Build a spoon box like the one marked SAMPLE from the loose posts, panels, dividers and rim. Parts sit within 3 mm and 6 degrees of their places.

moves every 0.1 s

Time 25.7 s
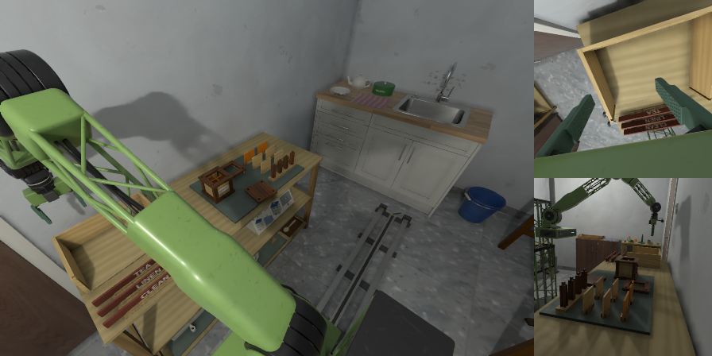C539 R305665397500600500567500574104e387533353

hold
B500497496
B500491486
B500482471
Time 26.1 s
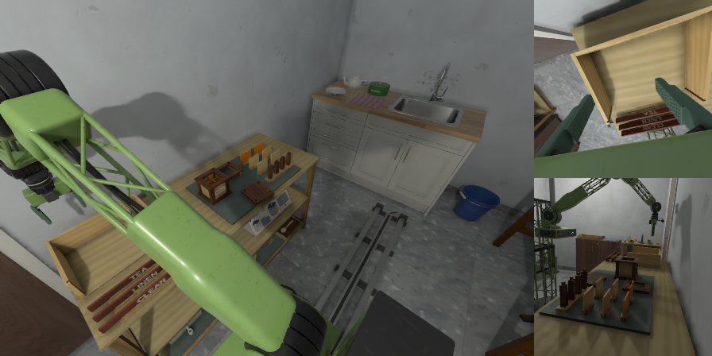C539 R305665397500600500567500574104e386533351

B501473457
B502465446
B504460438
B507456432
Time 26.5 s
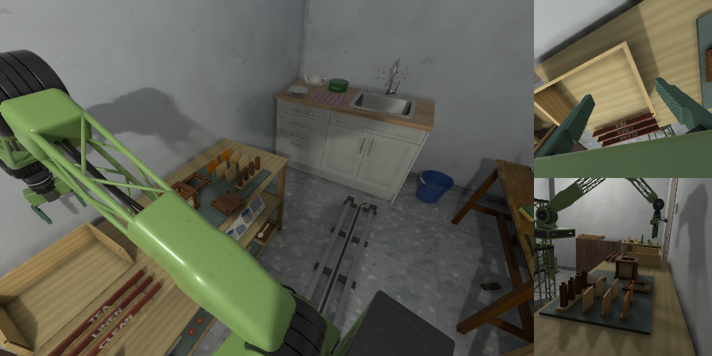C539 R305665397500600500567500574104e387533354

B509454428
B511454428
B513457431
B514462437
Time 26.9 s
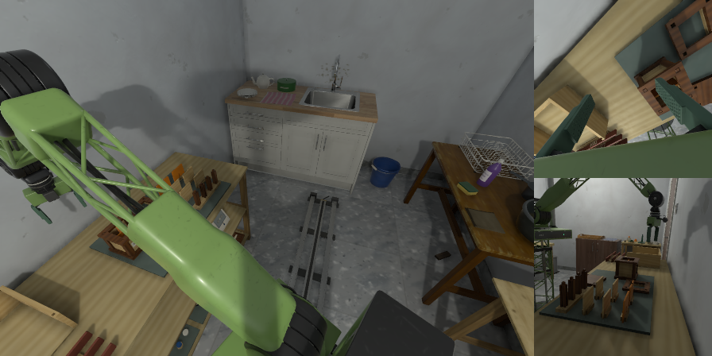C539 R305665397500600500567500574104e385533348

B514468445
B513475456
B509483469
B505491483
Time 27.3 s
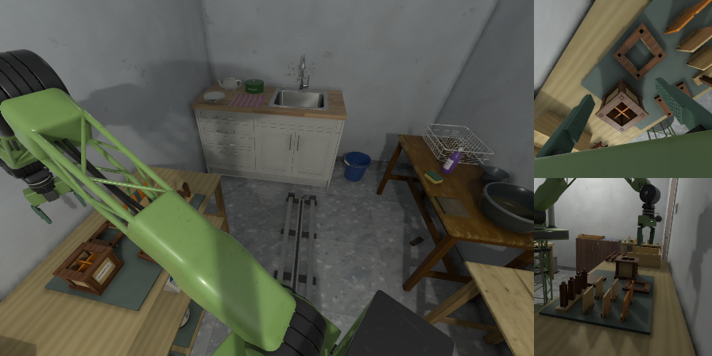C539 R305666397500600499567500574104e387533352

hold
hold
hold
hold
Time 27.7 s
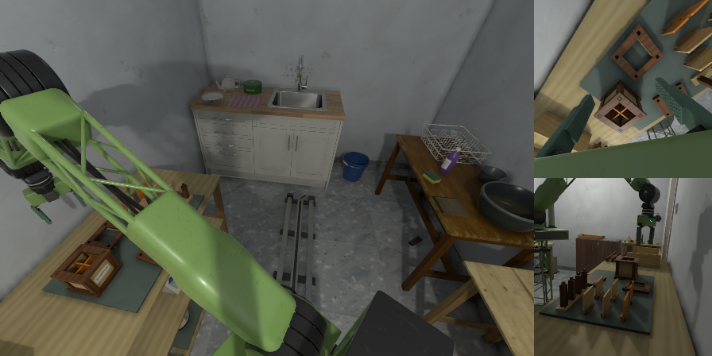C539 R305665397500600500567500574104e387533353

hold
hold
hold
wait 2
R500499500e502502499
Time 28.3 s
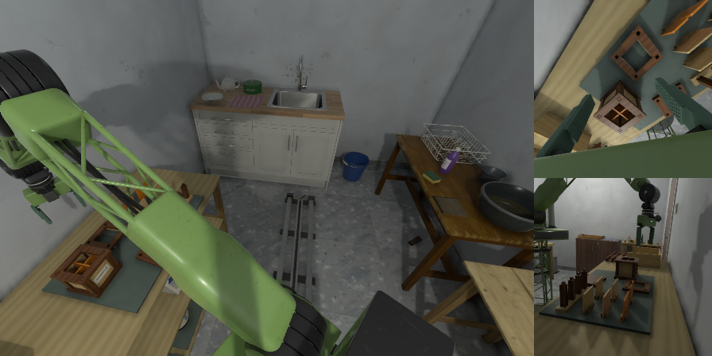C539 R305665397500600500567500574104e387533353

Re503504498
Re504506498
Re504506498
Re505508497
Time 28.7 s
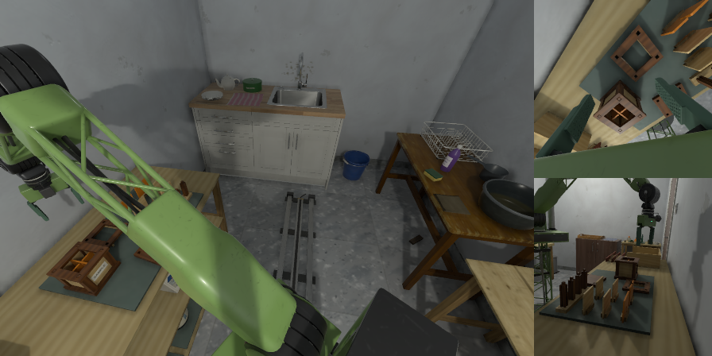C539 R305660397500600500567500574104e389530352

Re506509497
Re506510497
Re506510497
Re506511497
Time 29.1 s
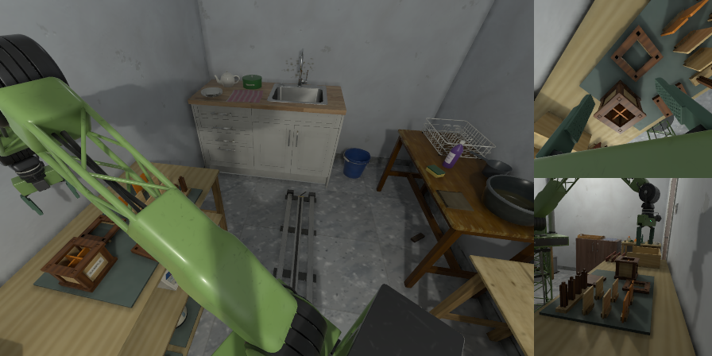C539 R305652397500600500567500574104e391526351

Re506511497
Re506511497
Re506511497
Re506512497
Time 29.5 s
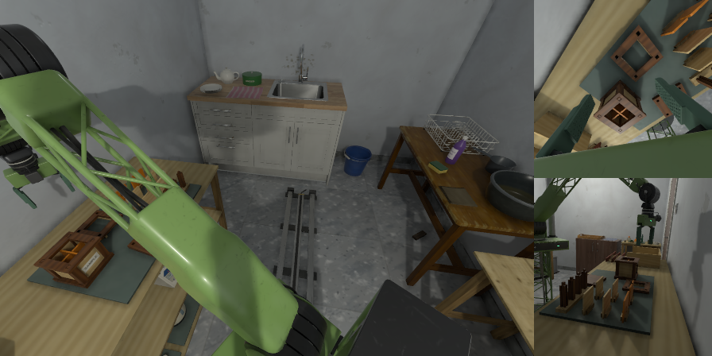C539 R305644397500600500567500574104e394524350

Re506513497
Re506513497
Re506513497
R500500500e506513497
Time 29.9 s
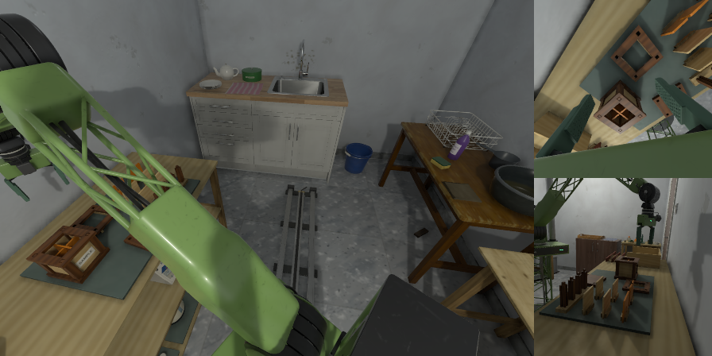C539 R305635397500600500567500574104e397520348

Re504512498
Re503509498
Re502506499
Re502505499
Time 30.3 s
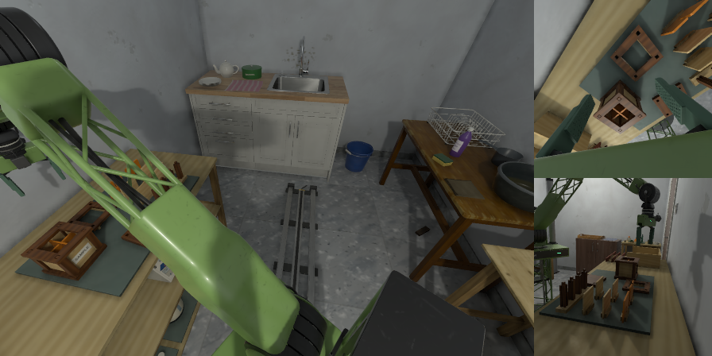C539 R305629397500600500567500574104e398518347

R500501500
hold
hold
R507502503
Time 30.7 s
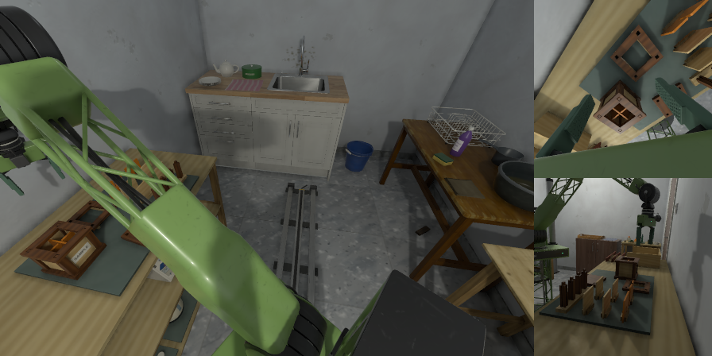C539 R305628397500600500567500574104e399518347

R516504507500499500500
R529506513500496500500
R539510517500493500500
R545511520500491500500
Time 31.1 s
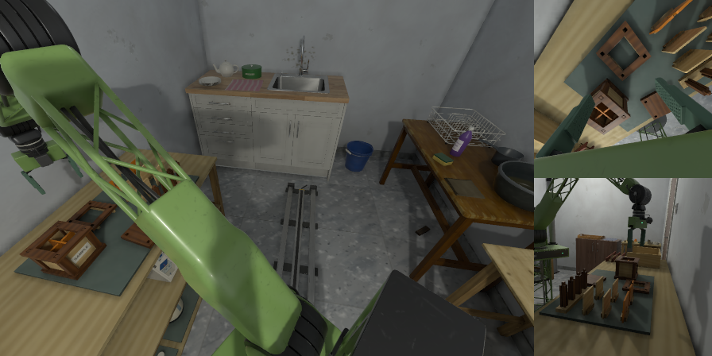C539 R320632403500600500561500579104e405514350

R547511520500490500500
R547512520500489500500
R546511520500489500460
R547511520500489499460
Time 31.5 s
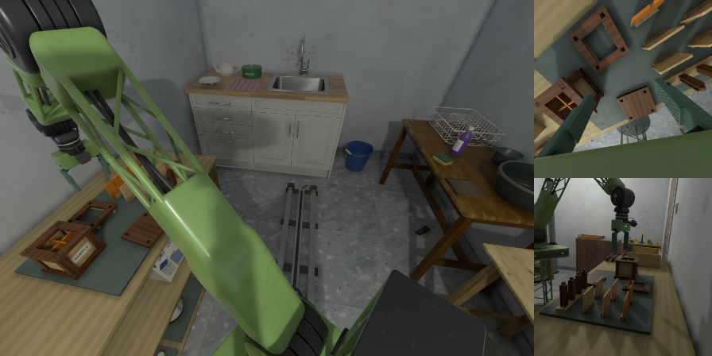C539 R338636411499600500549500587101e416508355

R547512520500489499460
R546513521500490500460
R546514521500490500470
R545517520500489499500
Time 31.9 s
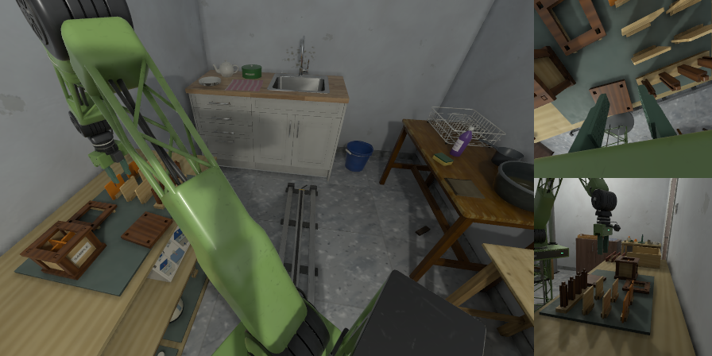C539 R358642420499600500534500594047e426504362

R544518519500489499500
R540520517500491500500
R535523515500493500500
R523523510
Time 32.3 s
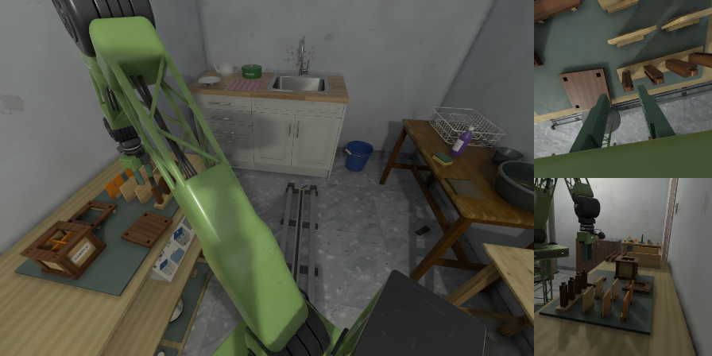C539 R377652428500600499520501598045e432505369

R512520505
R505513502
R501506501
hold
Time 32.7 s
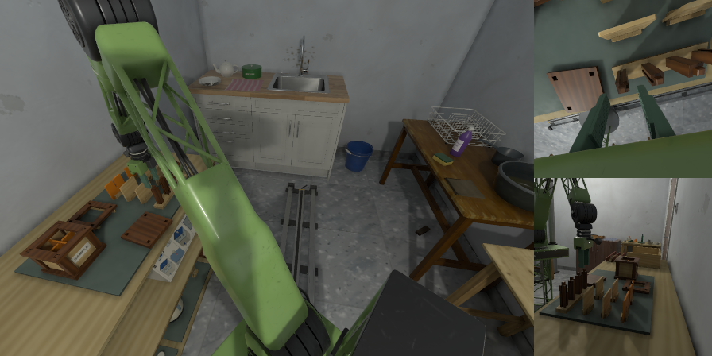C539 R379657429500600500520500598045e432507373

hold
hold
R499508500
R499517500501500500500
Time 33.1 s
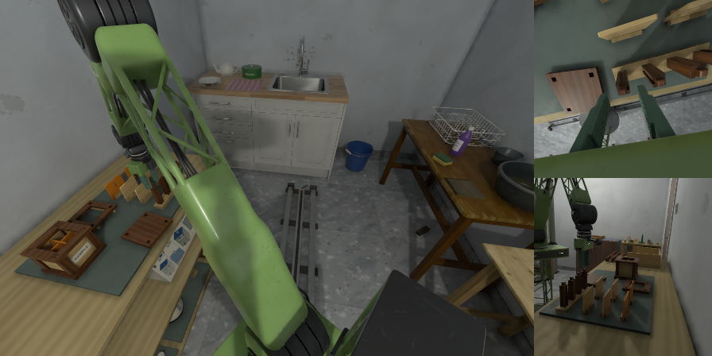C539 R379658429500600500520500598045e431508373

R499527500
R499530499
R500525500
R500515500
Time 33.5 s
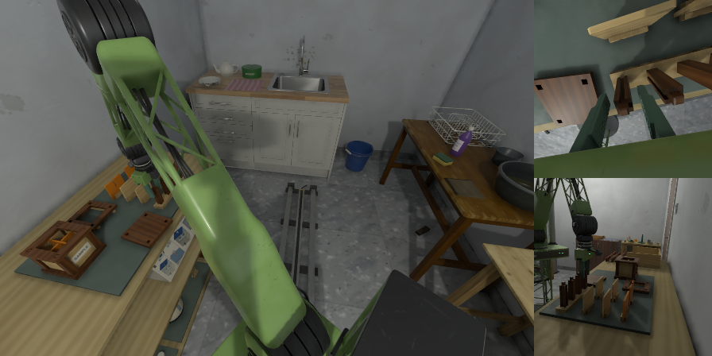C539 R379670429500600500520500598045e426514377

R500505500
R500502500
hold
R500500500500500500460
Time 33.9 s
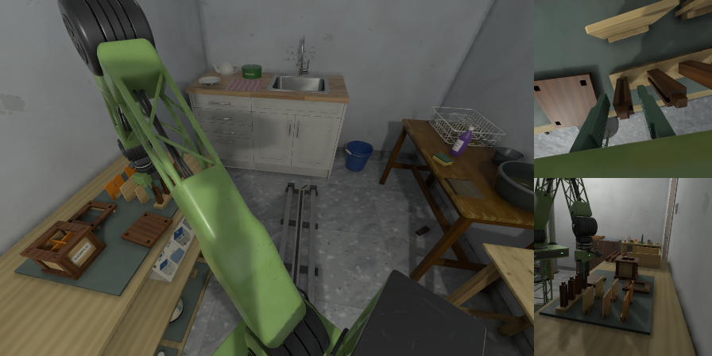C539 R379671429500600501520499598045e426515378

R500499500500500500460
R500499500500500500460
R500500500500500500468
hold
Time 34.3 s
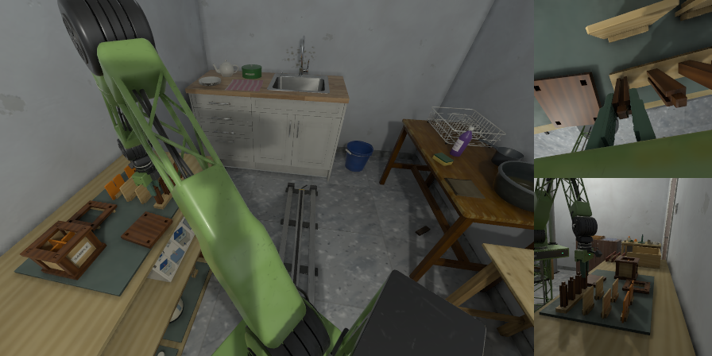C539 R379671429500600501520499598021e426515378

hold
hold
hold
R500492500
R500483498
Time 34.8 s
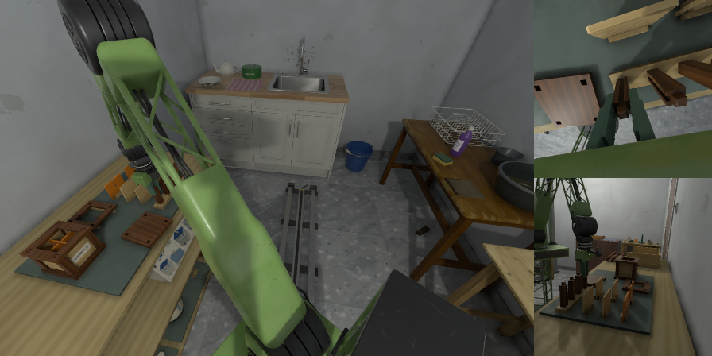C539 R379670429500600500520500598021e427514377

R502473486
R504470473500501500500
R506476459500503500500
R507487451499504500500
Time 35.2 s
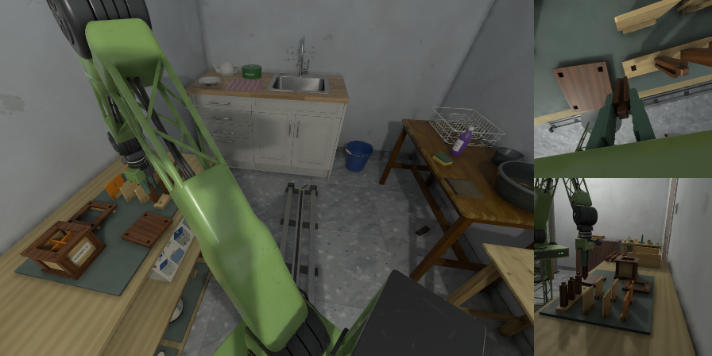C539 R380658418500600501522499598021e431504367

R507494448499504500500
R507496447499504500500
R507499446499504500500
R507502447499504499500
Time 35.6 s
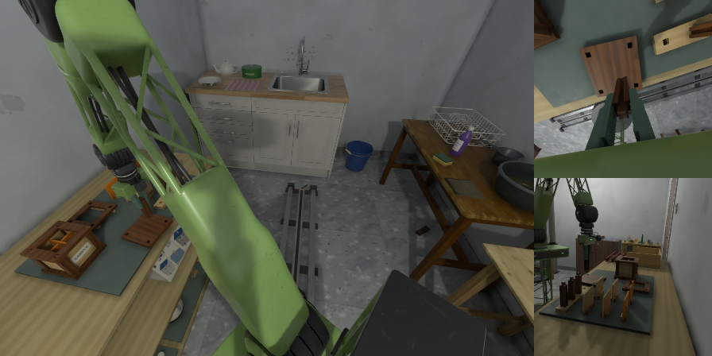C539 R383657394499600500528500596021e432496354

R507507452500504499500
R506513459500503500500
R504518475
R501518490499501500500
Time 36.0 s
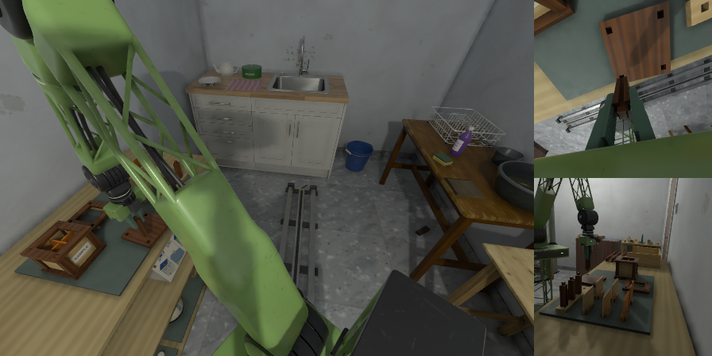C539 R386662377500600501532499595021e428495347

R500513498
R500506500
hold
hold
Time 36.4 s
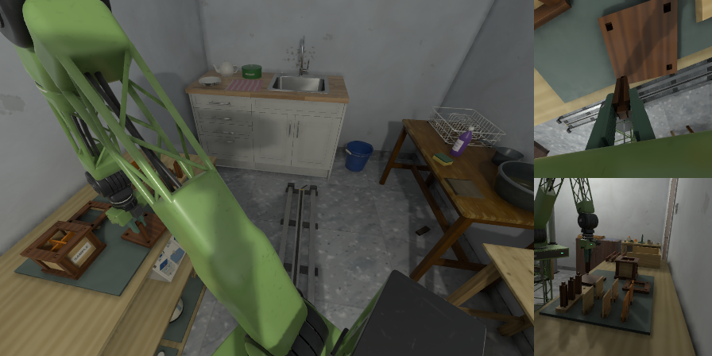C539 R386666377500600500533500595021e426498348

R500500500
hold
R500501500
R500502500
R500504501
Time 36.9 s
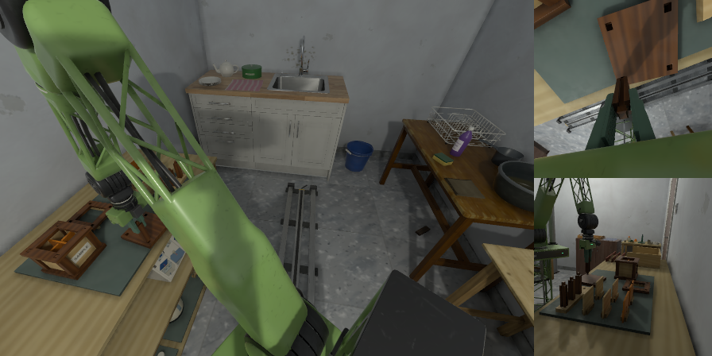C539 R386666377500600500533500595021e426498348

R500506501
R500506500
R500506500
R500505500
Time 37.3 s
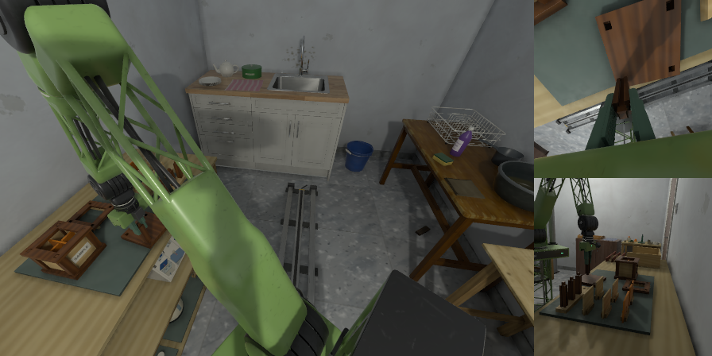C539 R386669377500600500533500595021e424499350

R500505500
R500505500
hold
R500501500
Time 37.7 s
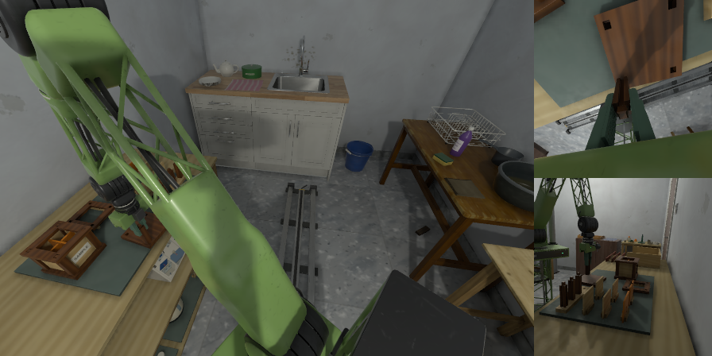C539 R386670377500600500533500595021e423501351

R500501500501499501500
hold
R500500500500500500500
hold
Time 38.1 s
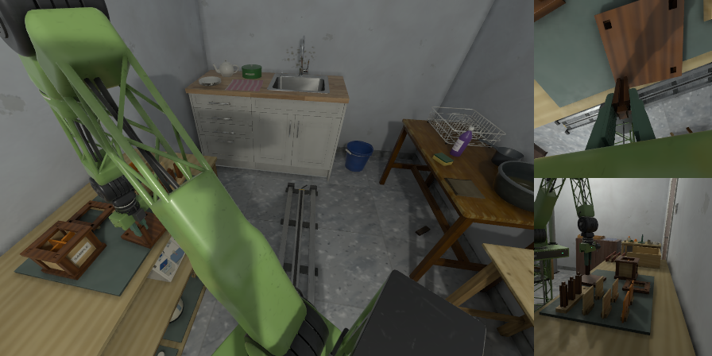C539 R386670377500600500532500595021e423501350

hold
R500500500500500500519
hold
hold
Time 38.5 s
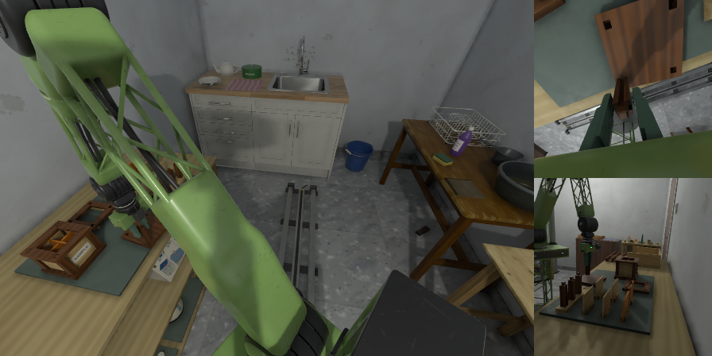C539 R386671377500600500532500595037e423501351

hold
R500499500
R500492500
R500483500
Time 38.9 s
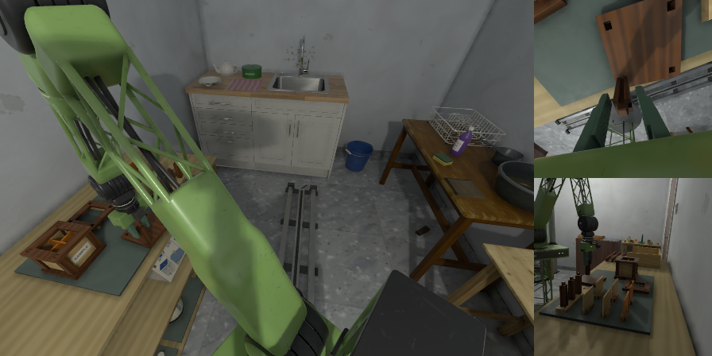C539 R386668377500600500532500595040e424500350

R500468500
R500458503500500500506
R500459516500499500500
R498469531500498500500
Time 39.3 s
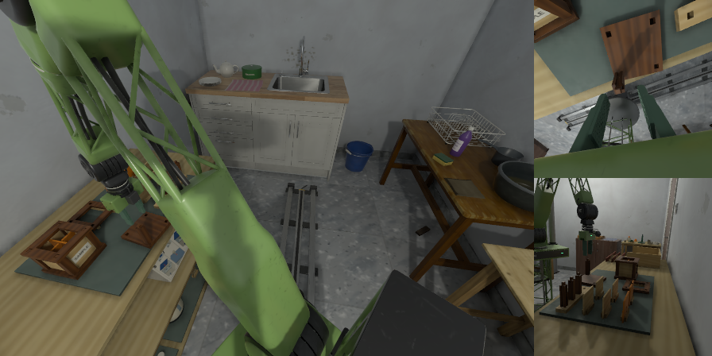C539 R386652382499600500531500595046e434491344

R497484544500497500500
R497495550500497500500
R496501553500497500500
R496501552500497500500
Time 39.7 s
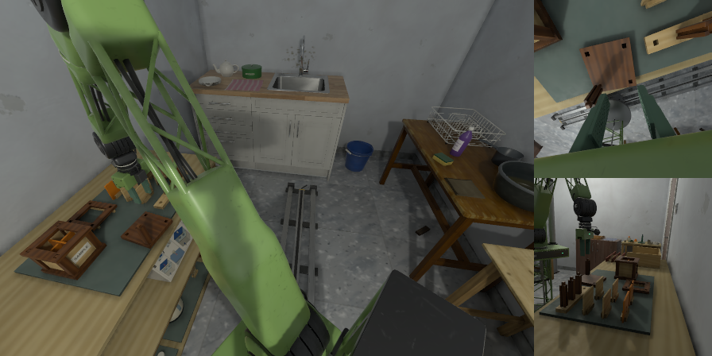C539 R384649403499600500527500596046e437494354

R497500552501496500500
R497501553501496500500
R496502553500497500500
R497504552500497500500
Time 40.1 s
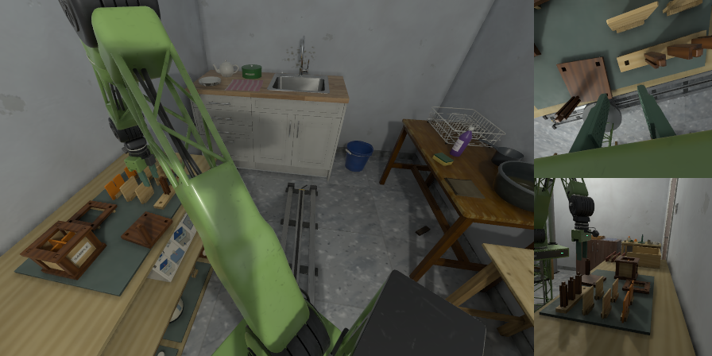C539 R383649427500600499522501598046e437501367

R497508549501497500500
R497512543501497500500
R498515530
R499516517
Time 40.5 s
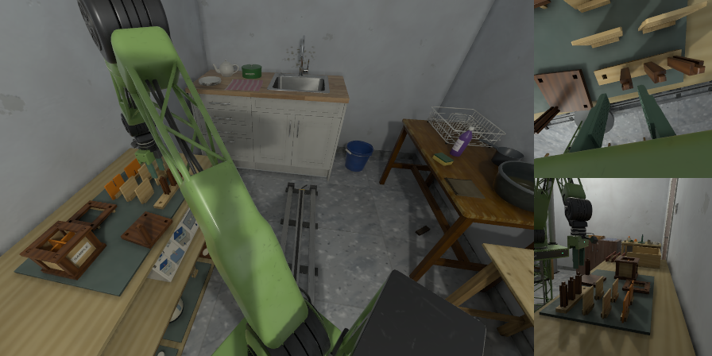C539 R382655443500600500518500598046e435510379

R499511507
R500505502
R500502500
hold
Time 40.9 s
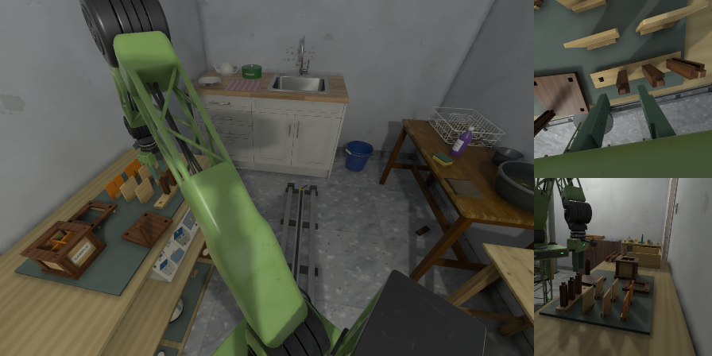C539 R382657444500600500518500598046e434512381

hold
hold
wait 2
R500507499
R500516499
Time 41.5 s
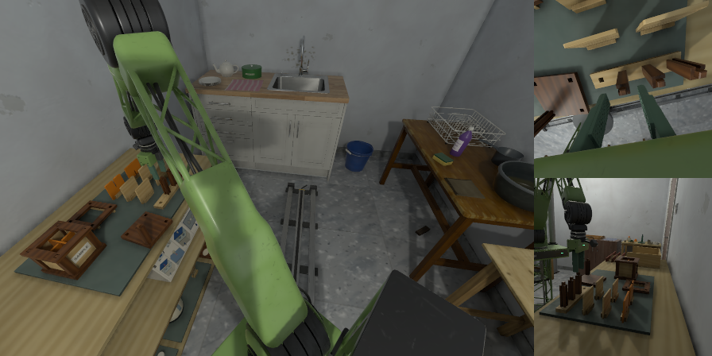C539 R382658444500600500518500598046e433512381

R500525500
R501528500
R500523500
R500514500
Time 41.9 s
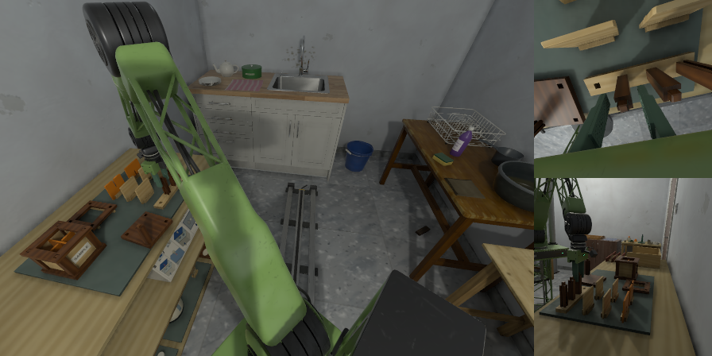C539 R382669444500600500518500598046e430518385

R500505500
hold
hold
R500500500500500500460
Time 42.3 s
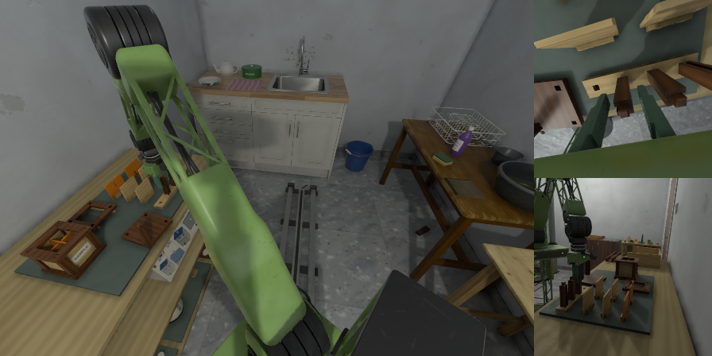C539 R382671444500600500518500598046e429519386

R500500500500500500460
R500500500500500500460
R500500500500500500465
hold
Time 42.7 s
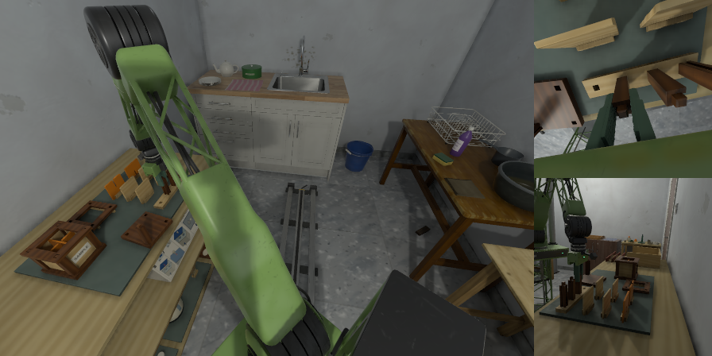C539 R382671444500600500518500598021e429519386

hold
hold
hold
R500493500
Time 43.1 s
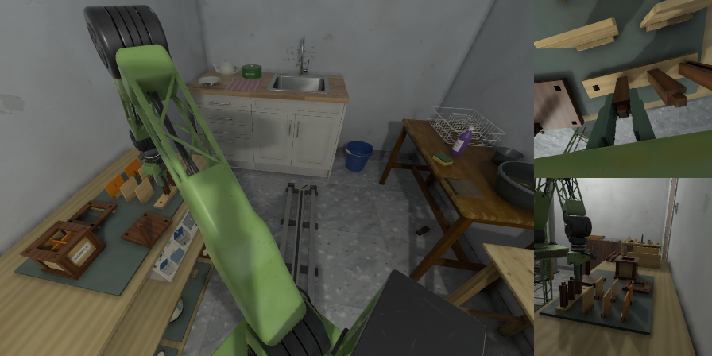C539 R382671444500600500518500598021e429519386

R500484499
R497473491500501500500
R493468481500503500500
R489475468500504500500
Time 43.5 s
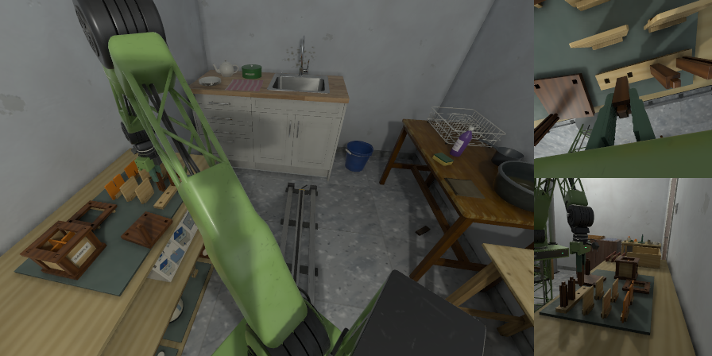C539 R380659438499600501521500598021e432512380

R486486459500505500500
R484494454499505500500
R484498453499505500500
R485505457500505500500
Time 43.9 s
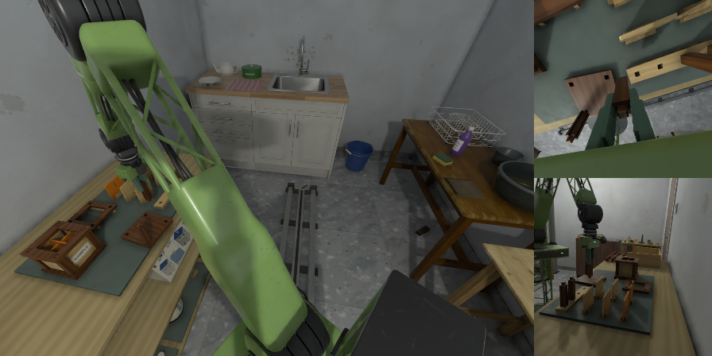C539 R373657418500600500529500596021e428506367

R487512462500504500500
R492517477499503500500
R496519491
R500515499
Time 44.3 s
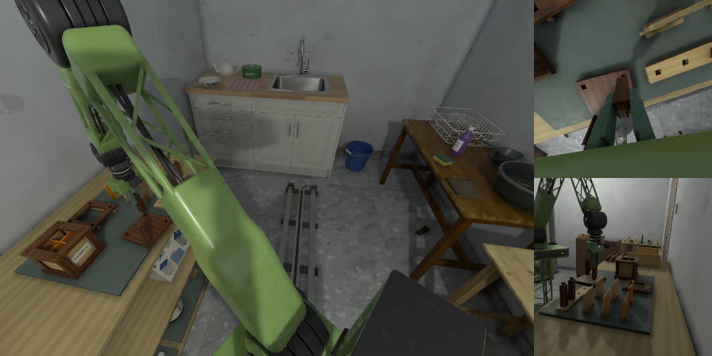C539 R370664409500600500532500595021e423508364

R500507500
R500502500
hold
hold
hold
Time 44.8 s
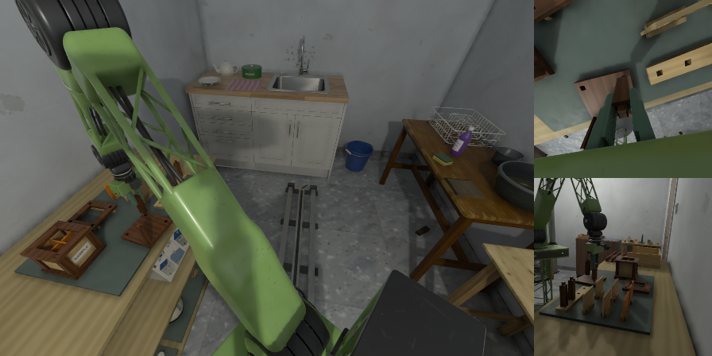C539 R370665410500600500532500595021e422509365

R500502501
R500505501
R500506500
R500506500
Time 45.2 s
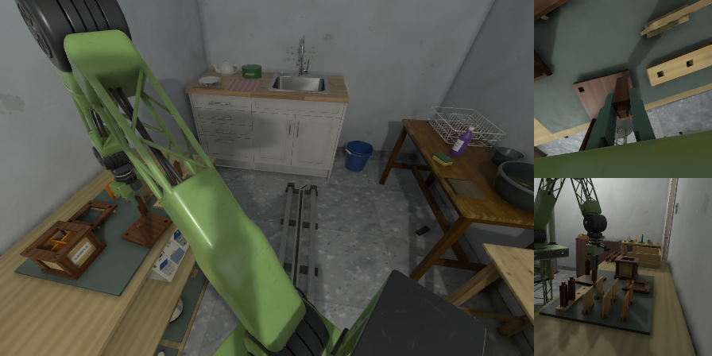C539 R370667410500600500532500595021e421510365

R500505500
R500505500
R500505500
R500506500
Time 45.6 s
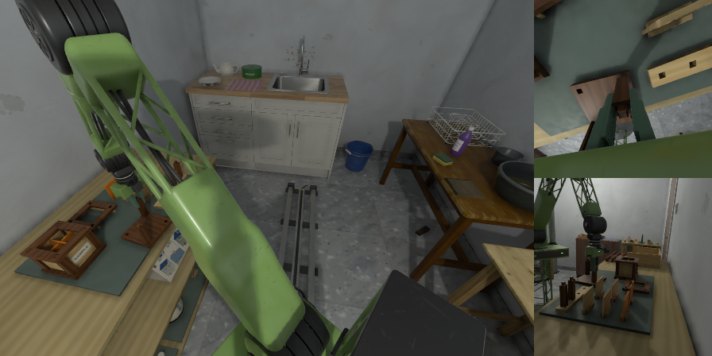C539 R370670410500600500532500595021e420511366

hold
R500501500
hold
hold
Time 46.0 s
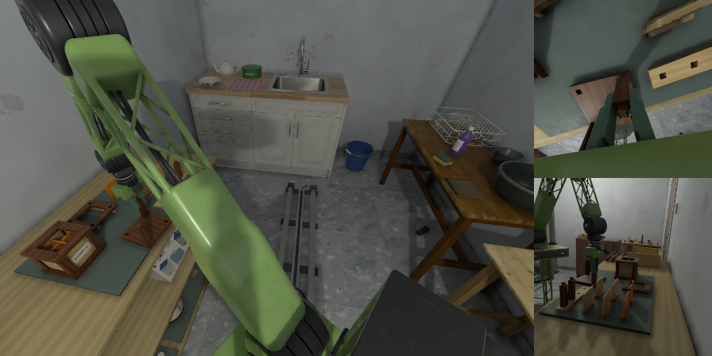C539 R370670410500600500532500595021e420512367

R500500500501501500519
hold
R500500500500500500500
hold
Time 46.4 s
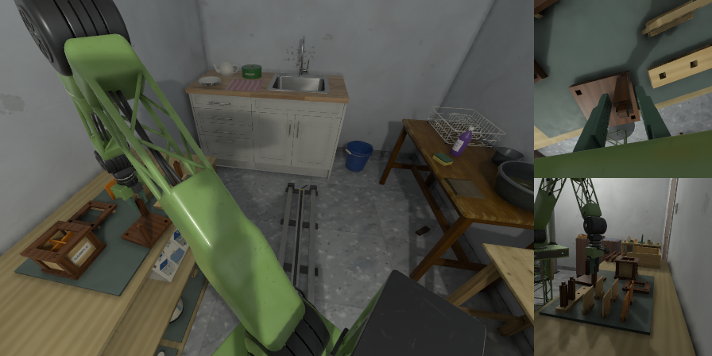C539 R370670410500600501533500595040e420512367

R500499500
R500493500
R500485500
R500471500
